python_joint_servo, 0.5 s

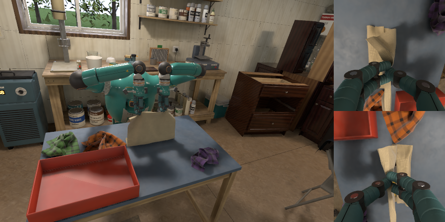R joints 139 60 -69 103 106 -102 -103, 485 -87 211, 18 0 -98, -98 -1 -18, 0, tips 0 -5 145, 12 3 147, -12 5 147. L joints 149 58 -83 102 -68 93 77, 482 60 206, 17 0 -98, 98 0 17, 0, tips 0 2 141, 12 -5 145, -12 -3 143. Torso joints 323. Base. Camera 1330 -352 689, -79 40 -46, 40 91 11
right.servo_j([2.419, 1.043, -1.199, 1.806, 1.857, -1.779, -1.803])
right.gripper.move(0.000)
right.move_thumb(0.000, -0.005, 0.145)
right.move_index(0.012, 0.003, 0.147)
right.move_middle(-0.012, 0.005, 0.147)
left.servo_j([2.596, 1.005, -1.445, 1.785, -1.195, 1.620, 1.344])
left.gripper.move(0.000)
left.move_thumb(0.000, 0.002, 0.141)
left.move_index(0.012, -0.005, 0.145)
left.move_middle(-0.012, -0.003, 0.143)
torso.move(0.323)
base.move(0.000, 0.000, 0.000)

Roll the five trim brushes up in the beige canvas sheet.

right.servo_j([2.420, 1.045, -1.197, 1.807, 1.860, -1.782, -1.802])
right.move_thumb(0.000, 0.019, 0.131)
right.move_index(0.012, -0.016, 0.137)
right.move_middle(-0.012, -0.013, 0.137)
left.servo_j([2.599, 1.004, -1.444, 1.784, -1.192, 1.622, 1.345])
left.move_thumb(0.000, -0.010, 0.134)
left.move_index(0.012, 0.007, 0.138)
left.move_middle(-0.012, 0.007, 0.138)
